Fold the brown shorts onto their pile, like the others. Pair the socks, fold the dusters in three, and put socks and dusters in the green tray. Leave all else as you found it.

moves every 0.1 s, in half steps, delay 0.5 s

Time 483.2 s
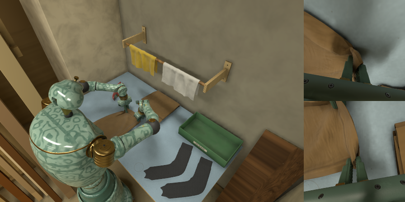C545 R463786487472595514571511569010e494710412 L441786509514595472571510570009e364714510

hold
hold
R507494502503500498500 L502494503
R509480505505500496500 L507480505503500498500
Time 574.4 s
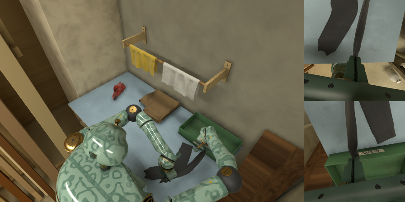C545 R574752397515598515426500568003e566673320 L511752355500600500549500413003e469680412

R480518516495500497500 L491520507495500497500
R477524519493500495500 L486524511492498496500
R476526522493500495500 L481526515491500495500
R479526522493500495500 L479526519492500493500
R481526521493500495500 L476526522492500496500
R479526522493500495500 L477526523492500496500
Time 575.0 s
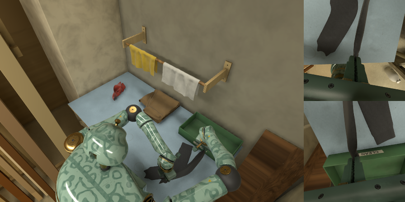C545 R572754399515598513426502567003e565674324 L511754355501600498549498413003e468681414

R478526520493500495500 L477528523492500496500
R476526522493500495500 L477528523493500495500
R477524523493500495500 L478526520493500495500
R479526522493500495500 L478526520493500495500
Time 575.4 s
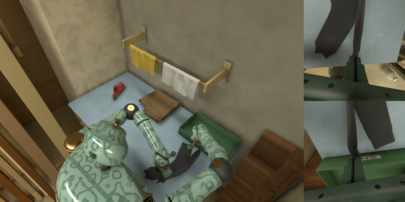C545 R568759403518598509426508567003e562676330 L507759359505600493549491413003e465685419

R478526520495500497500 L476526522493500495500
R478526520495500497500 L476526522493500495500
R479526522495500497500 L478528520495500497500
R478528520495500497500 L478528520495500497500
